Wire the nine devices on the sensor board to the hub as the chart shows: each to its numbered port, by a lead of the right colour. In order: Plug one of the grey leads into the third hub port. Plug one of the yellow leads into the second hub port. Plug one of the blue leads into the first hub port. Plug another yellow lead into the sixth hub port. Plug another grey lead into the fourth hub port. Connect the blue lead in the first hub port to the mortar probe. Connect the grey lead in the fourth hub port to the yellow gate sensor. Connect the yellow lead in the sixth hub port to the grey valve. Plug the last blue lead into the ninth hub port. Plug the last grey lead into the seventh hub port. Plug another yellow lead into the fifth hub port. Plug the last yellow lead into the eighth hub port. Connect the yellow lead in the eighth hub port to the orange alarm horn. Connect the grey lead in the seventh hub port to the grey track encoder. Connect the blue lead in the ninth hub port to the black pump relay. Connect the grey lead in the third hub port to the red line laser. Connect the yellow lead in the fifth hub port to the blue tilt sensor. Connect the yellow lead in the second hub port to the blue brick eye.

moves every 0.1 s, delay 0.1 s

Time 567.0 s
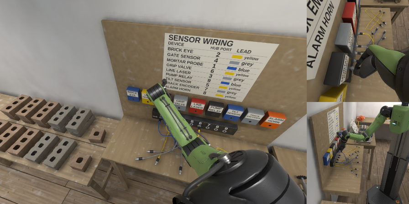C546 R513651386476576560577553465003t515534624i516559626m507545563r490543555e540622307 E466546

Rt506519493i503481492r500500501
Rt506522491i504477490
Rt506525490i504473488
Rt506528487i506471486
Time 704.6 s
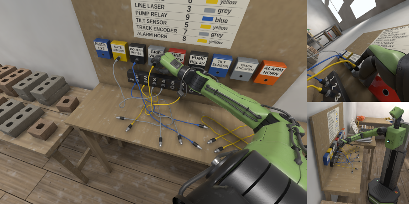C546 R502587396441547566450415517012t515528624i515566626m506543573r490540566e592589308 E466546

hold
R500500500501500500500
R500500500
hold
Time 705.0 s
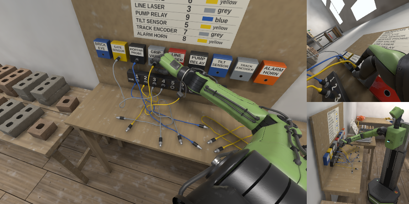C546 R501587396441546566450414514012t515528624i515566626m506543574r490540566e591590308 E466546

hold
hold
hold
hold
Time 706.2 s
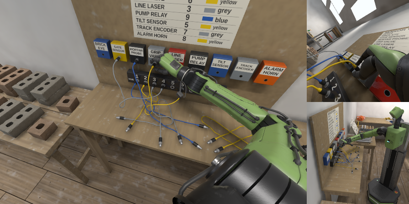C546 R501587395441546566450414514012t515528624i515566626m506543574r490540566e591590308 E466546

hold
hold
hold
hold
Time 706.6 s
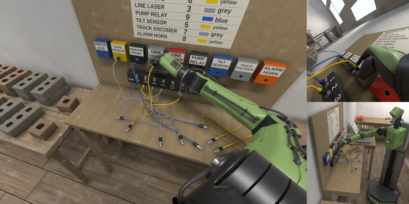C546 R501587395441546566450414514012t515528624i515566626m506543574r490540566e591590308 E466546

R500500499t500505500i500494500
hold
R499500499i500494500
Rt500504500i501494500
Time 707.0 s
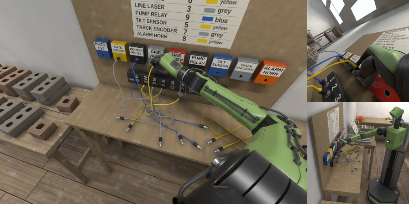C546 R501587395441546566450414514006t515532624i515561626m506543574r490540566e591590308 E466546

Rt500499500i501497500
Rt501510497i502489496m500500499r500500499
Rt502520493i503479491m500500497r500500497
Rt504528488i505473487
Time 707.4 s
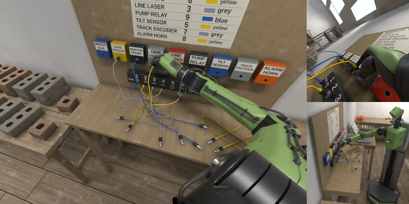C546 R501587395441546566450414514003t515532624i516558626m506543573r490540565e591590308 E466546

Ri505475488m500500497r500500497
Rt504528489i505474488m500500497r500500497
Rm500500497
Rm500500497r500500497
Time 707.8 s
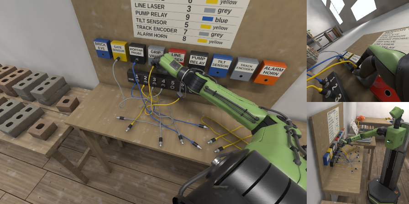C546 R501587395441546566450414514002t515534624i516558625m506544569r490541561e591591308 E466546

hold
Ri505473487m500500497r500501497
hold
hold
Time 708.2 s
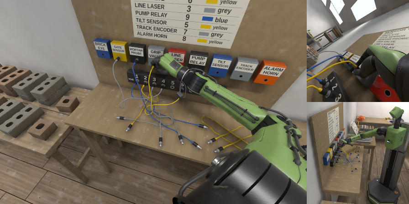C546 R501587395441546566450414514002t515534624i516558625m506544566r490541558e591591308 E466546

Rm500501497r500501499
hold
hold
Ri505474487r500501499
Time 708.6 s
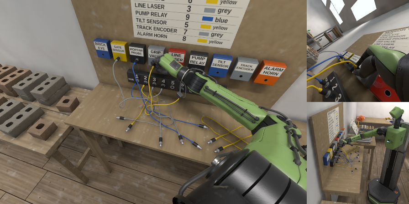C546 R501587395441546566450414514002t515534624i516558625m506545563r490542557e591590308 E466546

hold
R501500501t505533484i506468482
R503501504500500501500t506535483i507466481
R505502507501500502500t505535482
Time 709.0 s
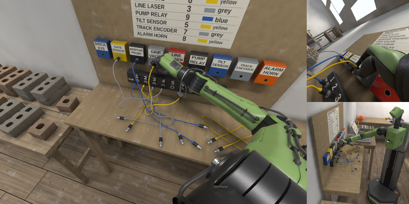C546 R501587396440545566451414514002t516534624i517558625m506545563r490543556e591591308 E466546

R506504510501501503500
R507505512501501503500
R508506514500502503500
R508506514500502502500
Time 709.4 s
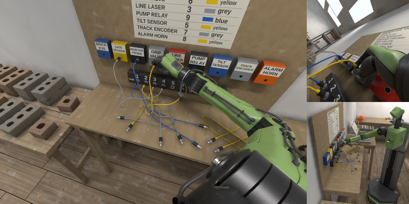C545 R502587398438541567454412512001t518535623i516558625m506545563r490543556e589594309 E466546

R507506512
R506504508499502499500
R503501503498502497500
R500499499498502496500
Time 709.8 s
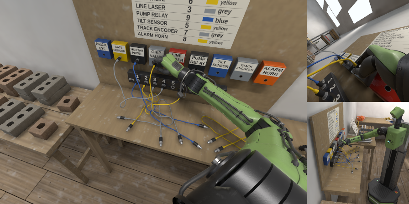C545 R502588399438541567455412512000t520536623i516558625m506545563r490543556e589595309 E466546

R499498496498501496500
R499498496
R499498496
hold
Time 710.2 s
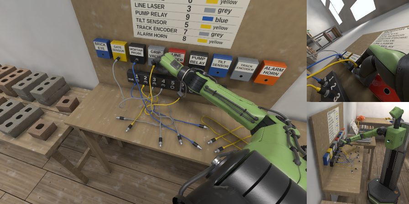C546 R502587396441545567451414514001t517536623i516558625m506545563r490543556e591591307 E466546

hold
hold
hold
hold
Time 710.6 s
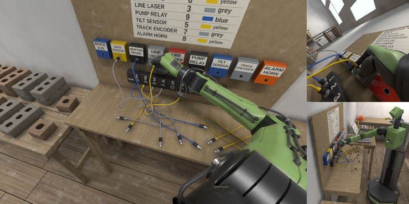C546 R502587396441545567451414514001t517536623i516558625m506545563r490543556e591591307 E466546

hold
hold
Rt505533483i508465480
hold
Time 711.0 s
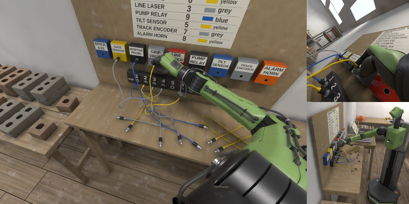C546 R502587396441545567451414515001t517536623i516558625m506545563r490543556e591591307 E466546

hold
hold
hold
hold
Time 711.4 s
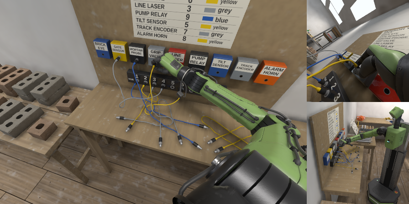C546 R502587396441545567451414514001t517536623i516558625m506545563r490543556e591591307 E466546

hold
hold
hold
hold
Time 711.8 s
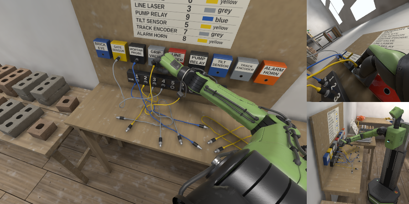C546 R502587396441545567451414514001t517536623i516558625m506545563r490543556e591591307 E466546

hold
hold
hold
hold
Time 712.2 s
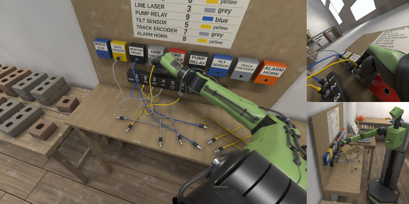C546 R502587396441545567451414514001t517536623i516558625m506545563r490543556e591591307 E466546

hold
Rt506533483
hold
hold
